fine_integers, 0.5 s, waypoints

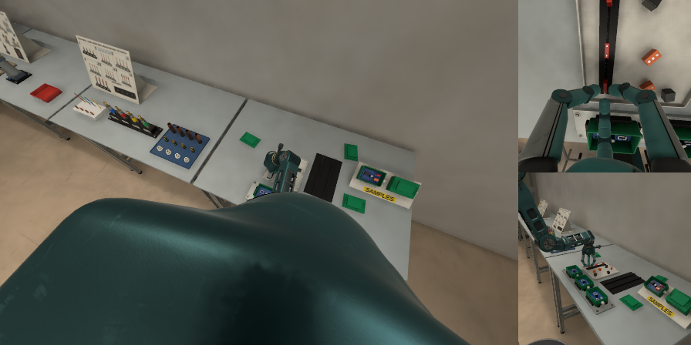R 469 136 42, 0 5 -100, -44 -90 -5, 16, tips 0 -17 153, 14 8 152, -14 8 153. Base. Camera 85 26 859, 39 19 -90, 43 -90 0
46900,13604,4195,-30097,7039,234,1628,0,-1664,15271,1427,824,15242,-1403,810,15277,0,0,0

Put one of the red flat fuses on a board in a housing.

46950,13620,3020,-30083,7093,213,1268,0,-1363,15271,1217,718,15240,-1094,605,15275,-9,0,0
